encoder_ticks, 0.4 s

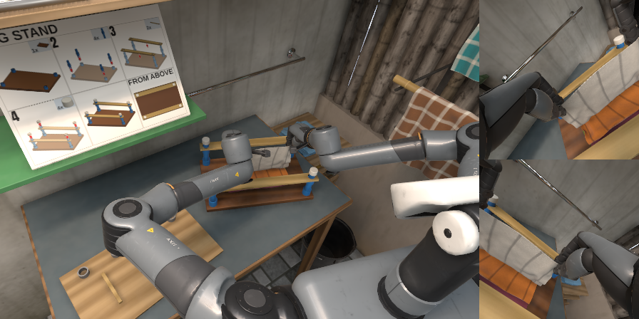R joints 90 64 -105 111 31 -51 99, 663 -129 990, 24 0 -97, 97 -1 24, 0, tips 14 42 124, 24 51 125, 6 51 125, -13 48 120. L joints 70 55 -79 104 32 -55 77, 675 70 986, 22 -4 -97, -96 16 -23, 0, tips 16 -39 124, 24 -50 125, 6 -48 125, -13 -48 121. Torso joints 659. Base. Camera -51 303 1730, 66 -23 -71, -27 -96 7
3069,2782,858,3313,2405,1467,3172,0,14,42,124,24,51,125,6,51,125,-13,48,120,2850,2671,1148,3236,2414,1422,2923,0,16,-39,124,24,-50,125,6,-48,125,-13,-48,121,659,0,0,2048

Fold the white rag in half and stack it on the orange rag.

3093,2783,868,3304,2466,1472,3132,0,22,74,108,22,31,116,6,42,119,-12,48,120,2877,2667,1159,3220,2471,1412,2887,0,21,-72,109,22,-31,116,6,-38,120,-13,-48,121,659,0,0,2048
